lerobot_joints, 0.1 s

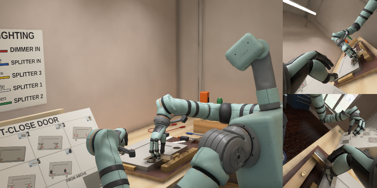R joints 92 27 -58 86 125 -85 -2, 463 101 71, -7 -2 -100, -20 98 0, 13, tips 13 26 104, 18 51 106, 4 51 105. L joints 18 47 34 125 126 -85 -1, 444 289 148, 39 -51 -76, -46 61 -64, 21, tips 13 -22 104, 18 -56 105, 4 -57 106. Torso joints 163. Base. Camera -410 971 490, 74 -66 -15, -67 -74 -2
{"right_j1.pos": 92.4, "right_j2.pos": 27.0, "right_j3.pos": -57.6, "right_j4.pos": 85.5, "right_j5.pos": 125.0, "right_j6.pos": -84.7, "right_j7.pos": -1.6, "right_grip.pos": 16, "right_thumb_x.pos": 13.2, "right_thumb_y.pos": 25.6, "right_thumb_z.pos": 104.3, "right_index_x.pos": 17.6, "right_index_y.pos": 50.8, "right_index_z.pos": 105.5, "right_middle_x.pos": 3.9, "right_middle_y.pos": 51.4, "right_middle_z.pos": 105.1, "left_j1.pos": 17.6, "left_j2.pos": 46.9, "left_j3.pos": 33.8, "left_j4.pos": 124.6, "left_j5.pos": 126.1, "left_j6.pos": -84.6, "left_j7.pos": -1.2, "left_grip.pos": 27, "left_thumb_x.pos": 12.9, "left_thumb_y.pos": -22.3, "left_thumb_z.pos": 104.5, "left_index_x.pos": 17.7, "left_index_y.pos": -56.2, "left_index_z.pos": 104.9, "left_middle_x.pos": 3.5, "left_middle_y.pos": -56.5, "left_middle_z.pos": 105.6, "t1.pos": 163.1, "forward.pos": 0.0, "left.pos": 0.0, "turn_left.pos": 0.0}

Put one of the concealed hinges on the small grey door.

{"right_j1.pos": 92.1, "right_j2.pos": 27.0, "right_j3.pos": -57.6, "right_j4.pos": 85.6, "right_j5.pos": 124.6, "right_j6.pos": -84.5, "right_j7.pos": -1.7, "right_grip.pos": 0, "right_thumb_x.pos": 14.7, "right_thumb_y.pos": 42.0, "right_thumb_z.pos": 98.6, "right_index_x.pos": 17.0, "right_index_y.pos": 39.2, "right_index_z.pos": 101.4, "right_middle_x.pos": 4.0, "right_middle_y.pos": 46.2, "right_middle_z.pos": 102.9, "left_j1.pos": 17.6, "left_j2.pos": 46.9, "left_j3.pos": 33.8, "left_j4.pos": 124.6, "left_j5.pos": 126.1, "left_j6.pos": -84.6, "left_j7.pos": -1.2, "left_grip.pos": 27, "left_thumb_x.pos": 13.0, "left_thumb_y.pos": -22.0, "left_thumb_z.pos": 104.5, "left_index_x.pos": 17.8, "left_index_y.pos": -56.4, "left_index_z.pos": 104.9, "left_middle_x.pos": 3.5, "left_middle_y.pos": -56.6, "left_middle_z.pos": 105.9, "t1.pos": 163.2, "forward.pos": 0.0, "left.pos": 0.2, "turn_left.pos": 0.0}
